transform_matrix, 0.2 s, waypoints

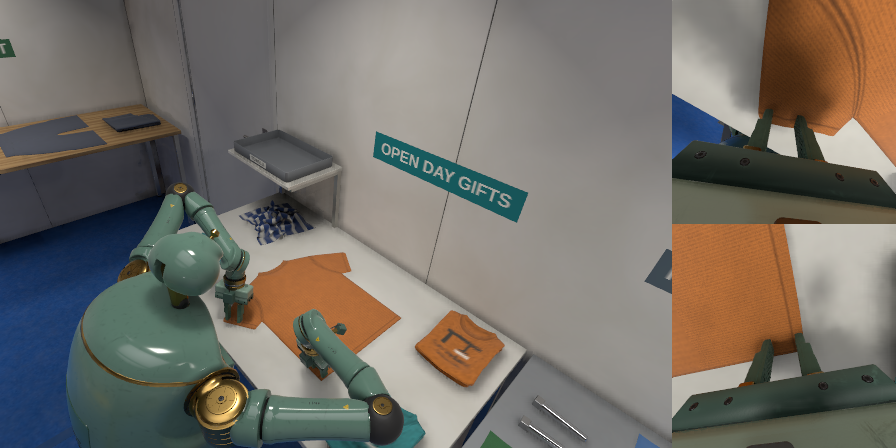R 443 -164 16, 18 1 -98, 5 -100 0, 31. L 343 158 16, -19 -14 -97, 57 -82 0, 31. Base. Camera -9 -687 997, 56 61 -56, 76 -65 5
right matrix: 0.983 0.045 0.179 0.443 0.045 -0.999 0.005 -0.164 0.179 0.003 -0.984 0.016; gripper: 0.031
left matrix: 0.797 0.571 -0.194 0.343 0.554 -0.821 -0.141 0.158 -0.239 0.005 -0.971 0.016; gripper: 0.031
base: 0.000 0.000 0.000

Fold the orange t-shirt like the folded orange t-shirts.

right matrix: 0.983 0.043 0.179 0.443 0.043 -0.999 0.005 -0.162 0.179 0.003 -0.984 0.014; gripper: 0.026
left matrix: 0.798 0.571 -0.195 0.344 0.553 -0.821 -0.142 0.158 -0.241 0.005 -0.971 0.015; gripper: 0.023
